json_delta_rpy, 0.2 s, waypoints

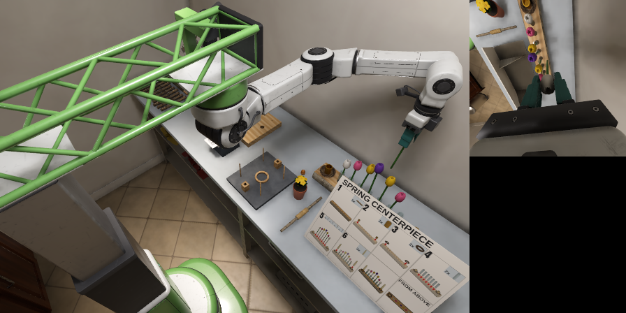R 819 -293 374, -2 1 -100, 100 0 -2, 28. Base. Camera 51 -472 1057, 35 55 -76, 79 -61 -8

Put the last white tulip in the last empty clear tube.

{"arm": {"position": {"x": -14.0, "y": -51.6, "z": 3.9}, "rotation": {"roll": -0.2, "pitch": -0.3, "yaw": -0.1}, "grip": 0.27}, "base": {"forward": 0.0, "left": -0.1, "turn_left": 0.0}}
